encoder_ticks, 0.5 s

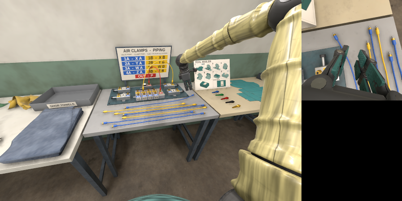R joints 150 30 4 93 -58 -69 -39, 739 -557 135, -8 -41 -91, -83 53 -17, 27. Torso joints 443. Base. Head -18 34. Camera 134 -29 510, 78 -26 -57, -32 -95 0
3754,2390,2088,3103,1387,1266,1606,27,443,0,0,2048,1839,2440

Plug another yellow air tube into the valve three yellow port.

3712,2266,2078,3177,1301,1230,1617,27,444,0,0,2048,1840,2440
